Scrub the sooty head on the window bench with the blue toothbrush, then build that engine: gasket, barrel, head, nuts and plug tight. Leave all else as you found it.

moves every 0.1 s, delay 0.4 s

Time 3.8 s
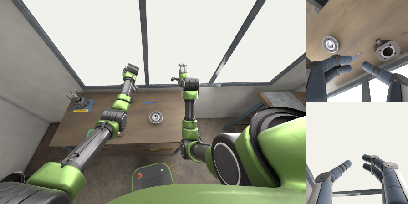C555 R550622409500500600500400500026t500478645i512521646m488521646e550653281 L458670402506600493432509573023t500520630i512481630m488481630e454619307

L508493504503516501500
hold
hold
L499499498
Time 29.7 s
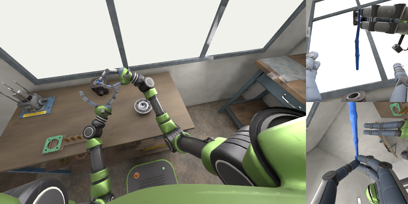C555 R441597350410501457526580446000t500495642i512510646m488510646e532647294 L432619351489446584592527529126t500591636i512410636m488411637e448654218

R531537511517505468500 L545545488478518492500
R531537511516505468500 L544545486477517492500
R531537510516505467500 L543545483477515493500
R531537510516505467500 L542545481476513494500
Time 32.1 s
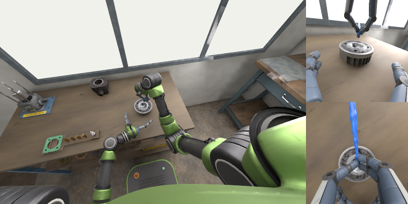C555 R485650366505599515595500469000t500495642i512510646m488510646e532647292 L475665337530517594595500469126t500589636i512412638m488412637e443651204

R500499500 L511508538
L512508539
L512507536
L510506527
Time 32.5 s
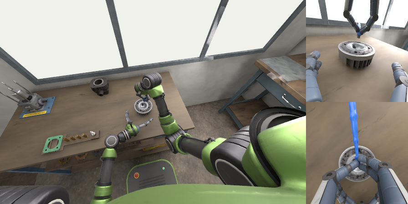C555 R484650366505599515595500469000t500495642i512510646m488510646e532647292 L477666345530517594595500469126t500589636i512412638m488412637e442653210

L507504519
hold
L501500503
L500499500
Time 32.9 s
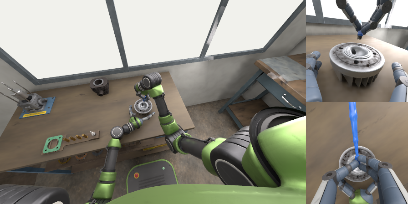C555 R484650366505599515595500469000t500495642i512510646m488510646e531647292 L481669356530517594595500470126t500589636i512412638m488412637e442655222

hold
hold
Lt500491506i500509506m500507505
Lt500488508i500513508m500510507
Lt500488507i500513507m500510507
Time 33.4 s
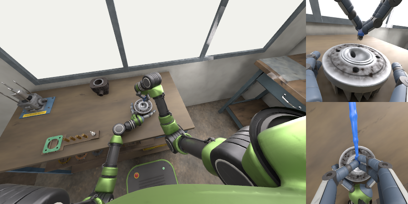C555 R484650366505599515595500469000t500495642i512510646m488510646e531647292 L482669358530517594595500469126t500589636i512412638m488412637e442656225

Lt500488504i500513504m500511505
Lt500494501i500511502m500512503
Lt500503499i500502501m500511502
Lt500490504i500507503m500506503
Lt500474507i500517505m500514505
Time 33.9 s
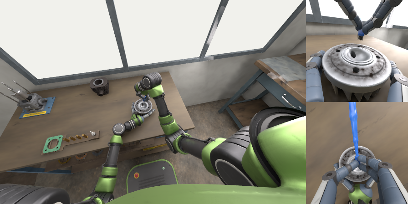C555 R484650366505599515595500469000t500495642i512510646m488510646e531647292 L482669358530517594595500469126t500577644i512426645m488423645e442656225

Lt500461507i500527505m500524506
Lt500459506i500531505m500530506
Lt500462505i500532505m500531506
Li500533506
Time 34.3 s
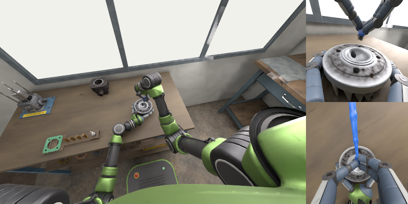C555 R484650366505599515595500469000t500495642i512510646m488510646e531647292 L482669358530517594595500469126t500574645i512428646m488427646e442656225

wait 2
R491507488493501496500
R481513477486502492500
R473514464486502490500
R473511458492501491500
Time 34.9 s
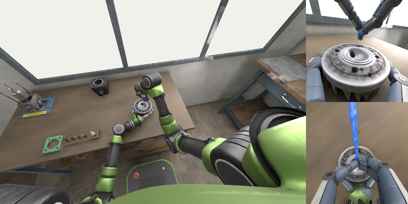C555 R484650366505599515595500469000t500495642i512510646m488510646e531647292 L482669358530517594595500469126t500571645i512427646m488427646e442656225

R485508465497501494500
R500507478
R517505490500500500500
R529504496500500502500
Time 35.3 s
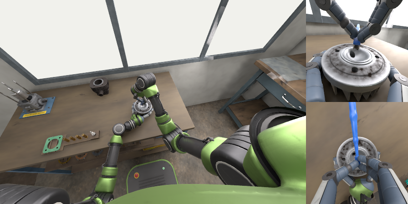C555 R478654357513599502594488468000t500495642i512510646m488510646e526646291 L482669358530517594595500470126t500571645i512427646m488427646e442656225

R534502504501499504500
R535502511501499505500
R531501518502499507500
R526501523503499508500
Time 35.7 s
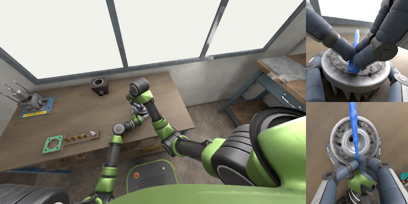C555 R479657350517599500593484468000t500496642i512510646m488510646e529649287 L482669358530517594595500469126t500571645i512427646m488427646e442656225

R520501527504499510500
R514501529504499510500
R508501531504499510500 Lt500465505i500534506m500532506
R501501532503499509500
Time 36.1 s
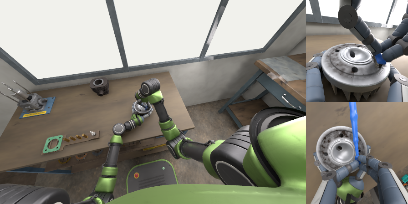C555 R490657354510599502595491469000t500496641i512511646m488511646e535650286 L482669359530517594595500470126t500571645i512427646m488427646e442656225

R493501531503499508500
R484501529502499506500
R475500523
R470499513
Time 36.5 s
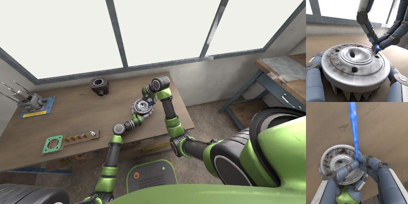C555 R494657366496600506595505470000t500496641i512511646m488511646e538650289 L481669359530517594595500470126t500571645i512427646m488427646e442656225

R476494492
R486489471
R494489453
R497493444
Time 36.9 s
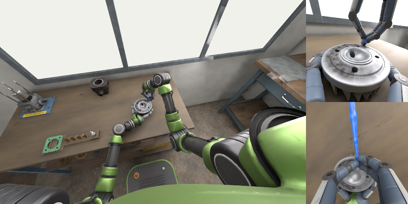C555 R487657375491599507595510471000t500496641i512511646m488511646e535647295 L481669358530517594595500470126t500571645i512427646m488427646e442656225

R498499444
R497503451
R494506468500500500500
R489507486
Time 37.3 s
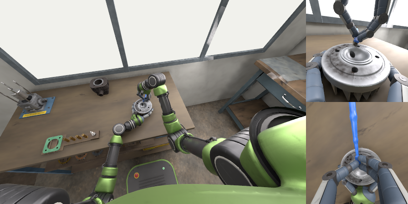C555 R483655364491599508595511471000t500496641i512511646m488511646e536650288 L482669358530517594595500470126t500571645i512427646m488427646e442656225

R482505503
R475502514499500499500
R475501523499500497500
R479501529498500495500
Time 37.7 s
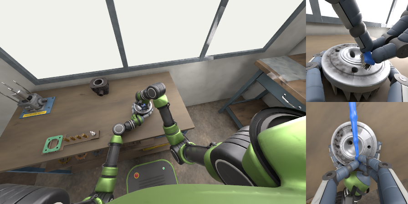C555 R481656349491599509595511471000t500496641i512511646m488511646e538653279 L481669358530517594595500469126t500571645i512427646m488427646e442656225

R487501532498501493500 Li500535506
R493501534498501492500
R500502533498502490500
R506501532497501490500
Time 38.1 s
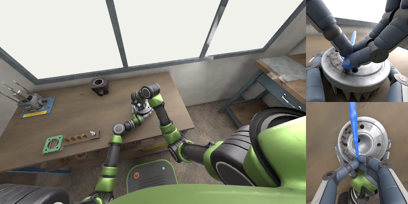C555 R473656356494600507595507471000t500496641i512511646m488511646e532650286 L481669359530517594595499469126t500571645i512427646m488427646e442656226

R513501529497501490500
R519502527498501491500
R525502522498501492500
R530502515499501494500
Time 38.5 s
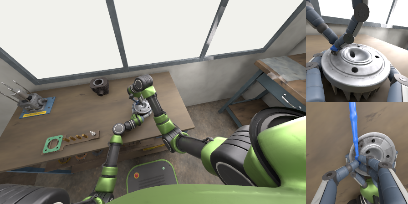C555 R472657366504600504595497469000t500496641i512511646m488511646e525644296 L482669358530517594595499469126t500571645i512427646m488427646e442656225

R534501505
R532500494
R516494480
R498489471
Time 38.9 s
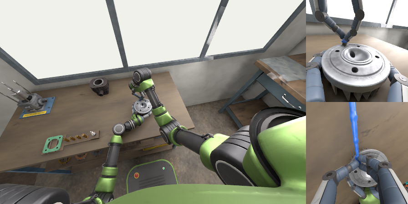C555 R480657375515599500594485468000t500496641i512511646m488511646e525640303 L482669358530517594595500469126t500571645i512428646m488427646e442656225

R490489475
hold
R498497496
hold
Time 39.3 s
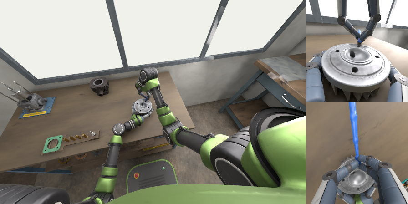C555 R487657372516599500593485468000t500496641i512511646m488511646e528643299 L481669358530517594595500469126t500571645i512428646m488427646e442656225

hold
R489498481
R478498464
R472500454
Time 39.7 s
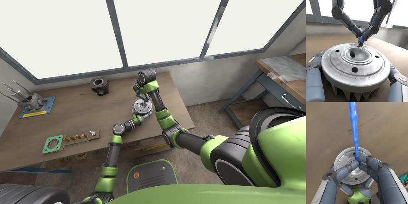C555 R485655367517599500593484468000t500496641i512511646m488511646e528643298 L482669358530517594595500469126t500571645i512428646m488427646e442656225

R475503457
R487506470
R501507482
R517506492
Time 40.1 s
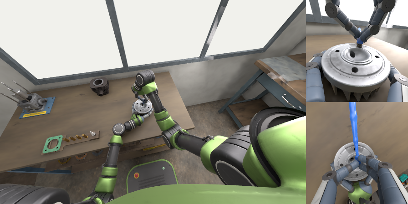C555 R480654360516599500593484468000t500496641i512511646m488511646e526645293 L482669358530517594595500470126t500571645i512428646m488427646e442656225

R529504497500500501500 Lt500466505i500536505
R534502504501500503500
R535501511501499505500
R531501518502499507500
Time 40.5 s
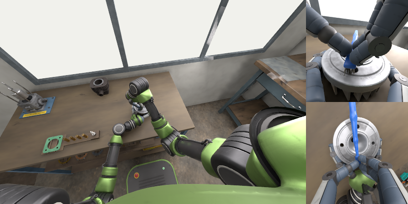C555 R476656350517599500593484468000t500496641i512511646m488511646e527648288 L482669358530517594595500469126t500571645i512428646m488427646e442656225

R526501523503499509500
R520501526503499510500
R514501528503499510500
R507501530504499509500
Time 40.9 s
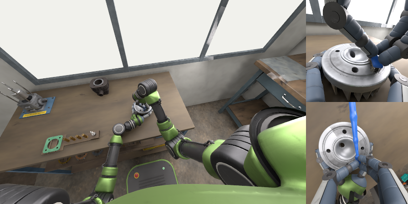C555 R489657353511599502594490469000t500496641i512511646m488511646e534650286 L482669358530517594595500470126t500571645i512428646m488427646e442656225

R501501531504499509500
R492501531503499508500 L500499499500500500500
R485501530502499506500
R475500523
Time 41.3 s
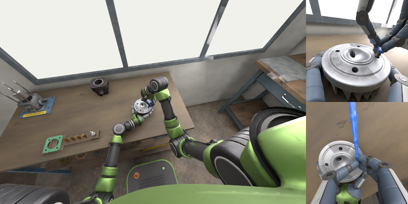C555 R494657363499600505595502469000t500496641i512511646m488511646e538650288 L481669358530517594595500470126t500571645i512428646m488427646e442656225

R470499513
R475494492
R485489471
R494488453
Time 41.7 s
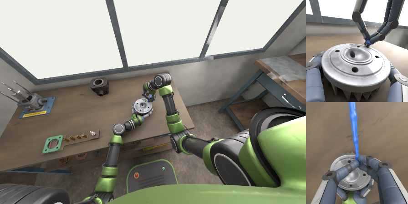C555 R491657373492599507595510471000t500496641i512511646m488511646e537647294 L481669359530518594595500470126t500571645i512428646m488427646e442656225

R497493444
R498499444
R497504450
R494506467
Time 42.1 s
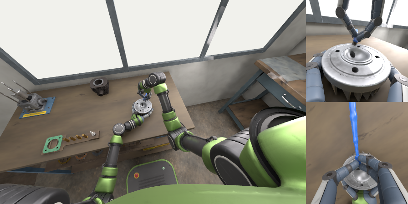C555 R483655369491599508595510471000t500496641i512511646m488511646e535648291 L482669358530518594595500470126t500571645i512428646m488427646e442656225

R490507485
R482504503
R475502514500500499500
R474501523499500497500
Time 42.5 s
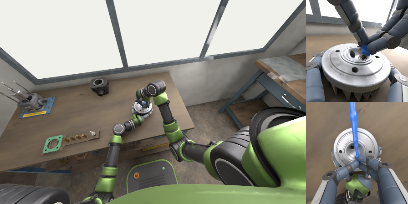C555 R482655351491599508595511471000t500496641i512511646m488511646e538653279 L482669358530517594595500470126t500571645i512428646m488427646e442656225

R479501529499500495500
R487501533498501493500
R493501534497501492500
R500502533497501490500
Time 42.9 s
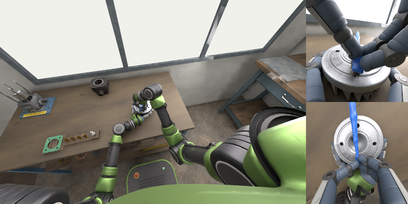C555 R474656353493599508595509471000t500496641i512511646m488511646e534651283 L481669359530517594595500470126t500571645i512428646m488427646e442656226

R506501532497501490500
R513501529498502490500
R518502527498502491500
R525502521498501493500
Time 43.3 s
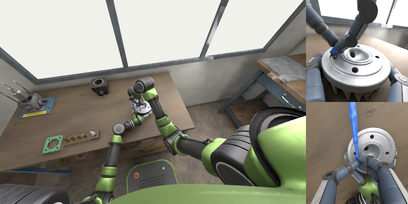C555 R471657363501600505595501470000t500496641i512511646m488511646e527645294 L482669359530517594595500469126t500571645i512428646m488427646e442656225

R530502515499500494500
R534501504
R533499497501500499500
R521490498502499507500
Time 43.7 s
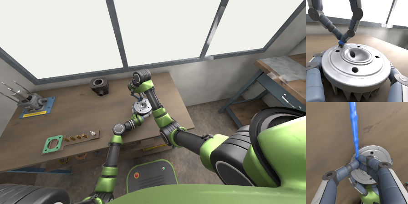C555 R476657373513599501594488468000t500496641i512511646m488511646e524640302 L482669358530517594595500469126t500571645i512428646m488427646e442656225

R507481505504499513500
R499482507504499512500
R498489504
hold
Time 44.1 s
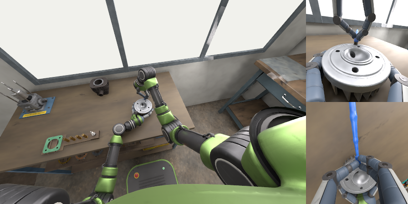C555 R487657375516599500594485468000t500496641i512511646m488511646e529642301 L482669358530517594595500470126t500572645i512428646m488427646e442656225

Li500536505
hold
R501498499 Lt500475506i500527506m500524506
R500492499500499500500 Lt500492503i500509503m500508503
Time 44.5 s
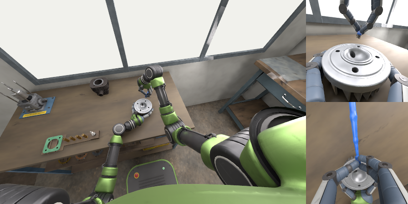C555 R487652377504600504595498469000t500496641i512511646m488511646e531642302 L482669358530517594595500470126t500572645i512428646m488427646e442656225

R499485499501498499500 Lt500501500i500499500m500499500
R496480501503493498500 Lt500501500i500498500m500498500
R493480503507487496500 Lt500502500i500497500m500497499
R488486504510479493500 Lt500503501i500497500m500497499
R484492506513473491500 L500499498t500511495i500490495m500490494
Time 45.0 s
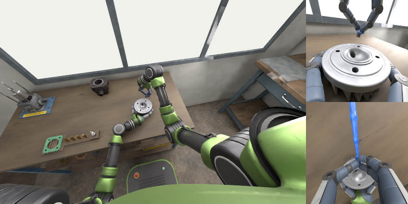C555 R487650377504600504595498470000t500496641i512511646m488511646e530642303 L482669358530517594595500470126t500574644i512427646m488426646e442656225

R482496507515468490500 L498498492t500513492i500488492
R481498508516467490500 L495497484t500509494i500492495
R481498508516466489500 L493495475t500503498i500497498
R481498508516466489500 L491493468t500499500i500501500
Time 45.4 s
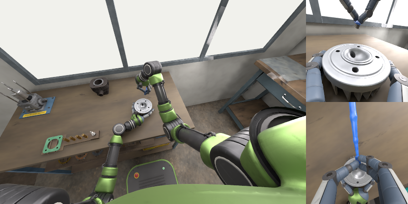C555 R483645379509598516599493491000t500496641i512511646m488511646e527639305 L482669358530517594595500470126t500580643i512421644m488421644e442656225

R481499508516466489500 L490491465t500498501
R481499509516466489500 L489491464
R481499509515466489500 L491493468
R481498509515466489500 L493494475
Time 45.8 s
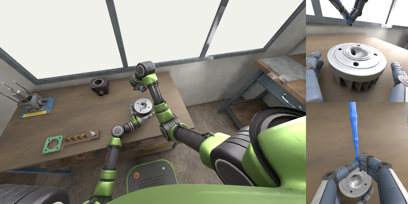C555 R477644382510592539593477528000t500496641i512511646m488511646e523639304 L479668351530518594595500470126t500588638i512414639m488414639e442655217

R481499509515466489500 L496496485
R482499509515466489500 L498498493
R482499509515466489500
R482498508515466488500
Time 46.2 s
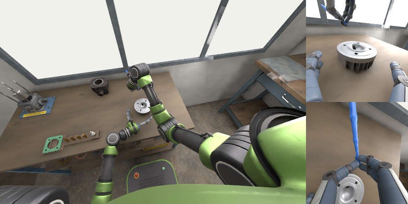C555 R470644387502581558571458557000t500496641i512511646m488511646e520638303 L476665340530518594595500470126t500586639i512415639m488414639e443652206

R482498508514466488500
R483498508514466488500
R483498508514466488500
R484497507514466488500
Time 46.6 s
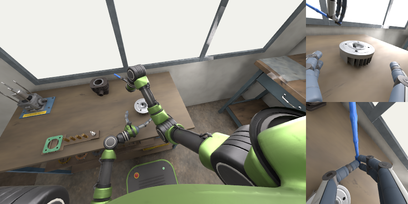C555 R464644390488572568541441569000t500496641i512511646m488511646e519638303 L475665338530517594595500470126t500586639i512415639m488414639e443651205

R484497507514466487500
R484497507513466487500
R484497507513466487500
R485497506513466487500
